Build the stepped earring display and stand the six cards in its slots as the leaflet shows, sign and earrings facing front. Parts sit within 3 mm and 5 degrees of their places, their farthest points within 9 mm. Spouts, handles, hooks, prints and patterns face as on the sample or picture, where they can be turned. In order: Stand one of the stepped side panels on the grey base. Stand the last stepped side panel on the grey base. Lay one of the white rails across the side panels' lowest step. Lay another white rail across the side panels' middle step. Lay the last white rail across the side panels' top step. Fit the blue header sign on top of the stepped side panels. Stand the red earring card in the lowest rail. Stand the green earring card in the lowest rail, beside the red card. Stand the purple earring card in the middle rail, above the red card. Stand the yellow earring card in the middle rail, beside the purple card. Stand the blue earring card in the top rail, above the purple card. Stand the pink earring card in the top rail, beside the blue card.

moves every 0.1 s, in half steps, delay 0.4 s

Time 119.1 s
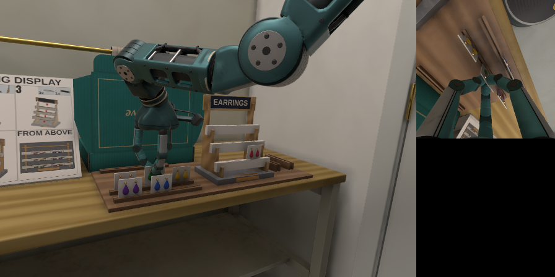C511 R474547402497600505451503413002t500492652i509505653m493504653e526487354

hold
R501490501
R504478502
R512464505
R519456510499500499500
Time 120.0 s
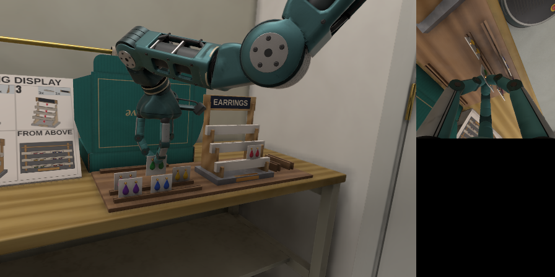C511 R476541403497600505451503413002t500492652i509505653m493504653e527488354

R548480524499500499500m506498497
R558482529499500499500m506498497
R573486536497498497500m506498497
R584490543497498497500m506498497
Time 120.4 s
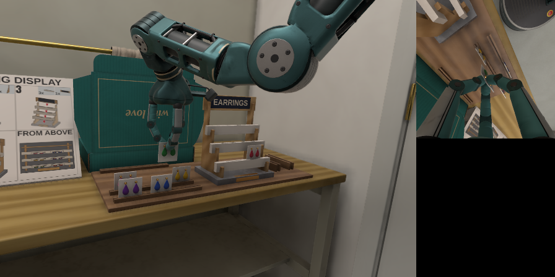C511 R482533406497600504451503413002t500492652i509505653m493504653e530489356

R591498544497500497500m506498497
R591504544496500498500m506498497
R587510543m506498497
R579512540499500499500i493495496m506498497
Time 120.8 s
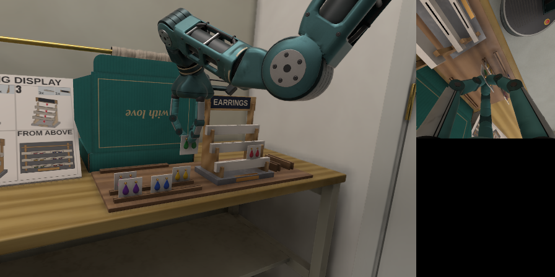C511 R496530413499600503451502413002t500492652i509505653m493504653e537492357

R562516530m506498497
R544516522500500497500m506498497
R525514513m506499497
R512510505499500499500m506499497
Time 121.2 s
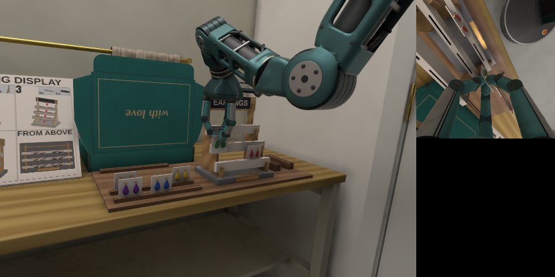C511 R514531422499600500451500413002t500492652i509505653m493504653e546495360

Rm506499497
R500502500m506499497
Rm506499497
Rm506499497
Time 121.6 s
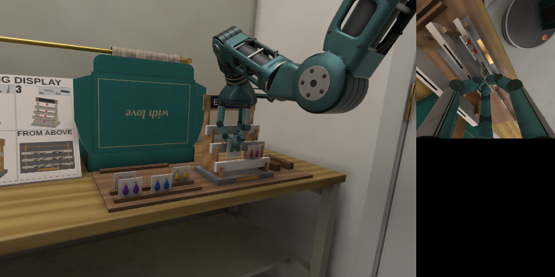C511 R522534426501600500451500413002t500492652i509505653m493504653e551496360

Rm506499497
Rm506499497
Rm506499497
Ri493495496m506499497
Ri493495496m506499497
R500504500i493495496m506499497
R500508500i493495496m506499497
R500510500i493495496m506499497
R500510500501498499500i493495496m506499497
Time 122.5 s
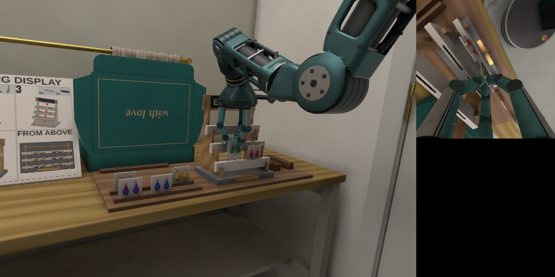C511 R523535426501600500451500413002t500492652i509505653m493504652e551497360

R501510499511498506500i493495496m506499498
R501510499523500514500i493495496m506499498
R503508497530500519500i493495496m506499497
R502506496532500517500i493495496m506499497
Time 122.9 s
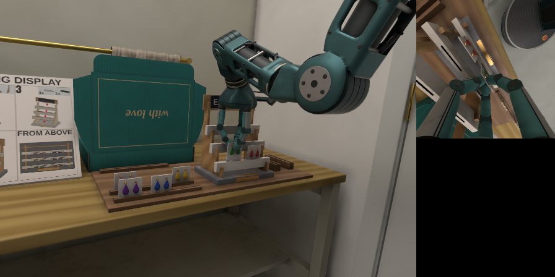C511 R522536426501600500451500413002t500492652i509505653m493504652e551497360

R500506497522500512500i493495496m506500497
R500508500i493495496m506500497
R500508503t501503498i493495496m506500497
R499506501500500500500i493495496m506500497
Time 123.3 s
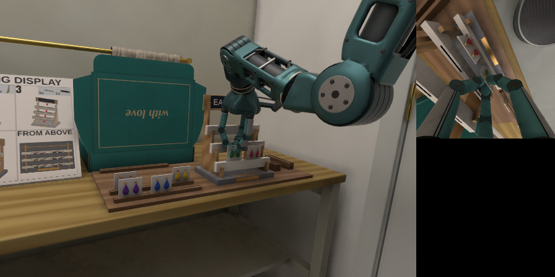C511 R523538426492598516452510413002t500492652i509505653m493504652e556500353

R500504500i493495496m506500498
Ri493495496m506500498
Ri493495496m505500498
Ri493495497m506500498
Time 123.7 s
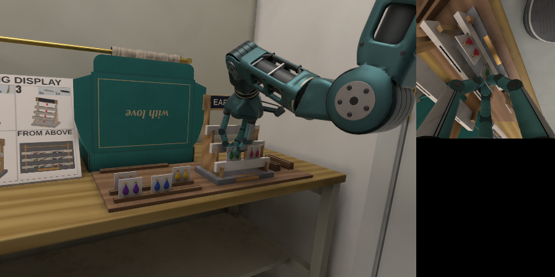C511 R522539426488597523451514414001t500492652i509505653m493504652e560502347

Ri493495497m506500498
Ri493495497m506500498
Ri494496497m505500498
Rt500501499i498498498m502500499
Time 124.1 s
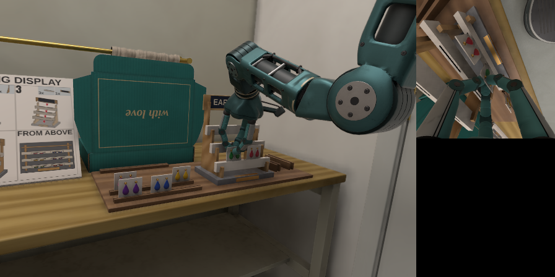C511 R522539426487597523451514414002t500492652i509505652m493504652e560502347

R501504499t500499500i501500500m499500500
Rt500499500
Rt500498500i501501500m498501500
Rt500497500i502501500m497501500
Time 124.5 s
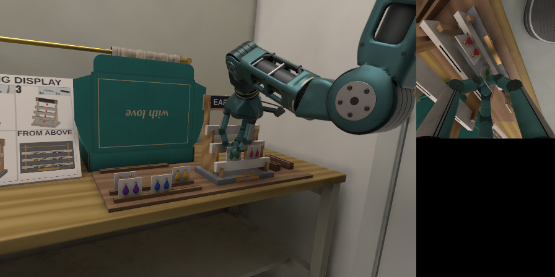C511 R522539426487597523451514414002t500492652i509505653m493504652e560502347

Rt500496500i503502500m496502500
Ri503502500m496502500
Ri502501500
hold
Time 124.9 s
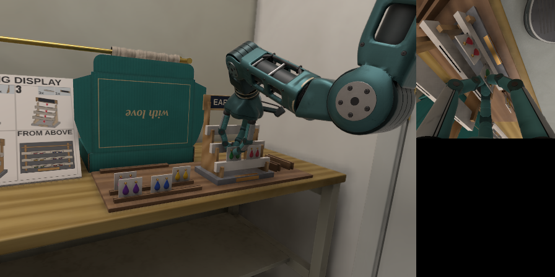C511 R522539426487597523451514414005t500490652i511506653m491505652e560502347

hold
hold
R500498500
R500494500m498501501
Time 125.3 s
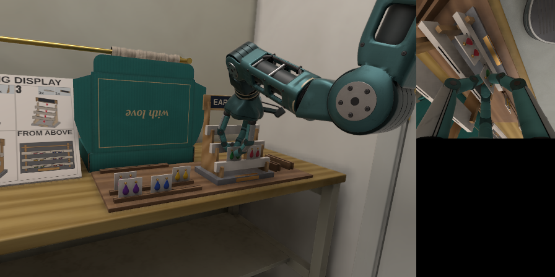C511 R523539426488597523451514414012t500487652i513508653m489507652e560502347

R500488500i499500500m499501501
R499480499t500496500i502501500m497502500
R493476495
R486476491
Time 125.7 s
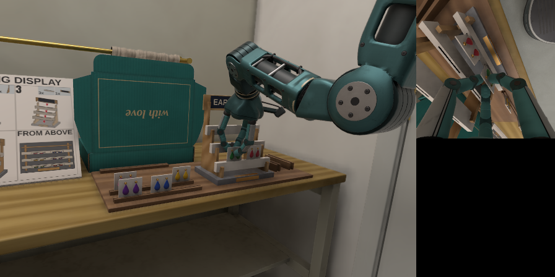C511 R523539426488597523451514414012t500487652i513508653m488507652e560502347

R478484485499500499500
R471492480496500498500
R462498472496500498500
R452500465495500497500
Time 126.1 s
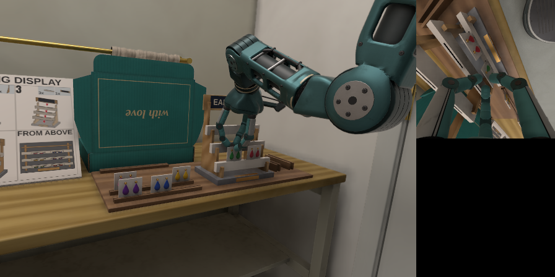C511 R522535425488597523451514414017t500483652i515508653m485509652e560502348

R437502454495500497500
R422502446492500497500
R417506440492502497500
R413508439492502497500
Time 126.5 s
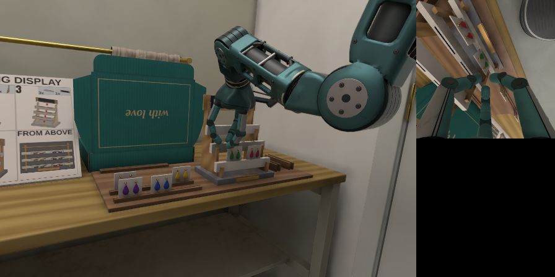C511 R515533420489597521451513414019t500483652i515509653m484509652e557501348

R413512436492500497500
R414512437490500495500
R415514439490500495500
R414516440492500497500
